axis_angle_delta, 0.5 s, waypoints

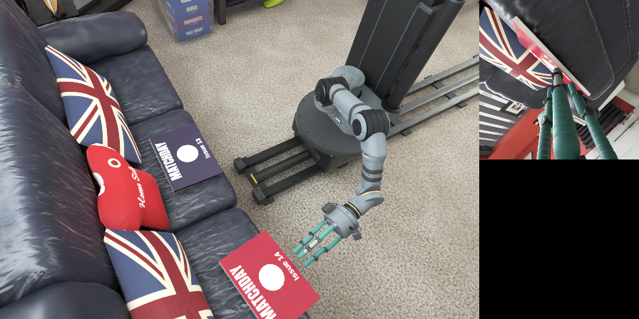R 612 507 432, 95 17 -26, -25 -4 -97, 42. Base. Camera 935 664 1443, -26 -48 -84, -88 47 1

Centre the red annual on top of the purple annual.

position: 0.4 -0.5 -4.3; rotation: 0.13 -0.99 -0.07 22.1
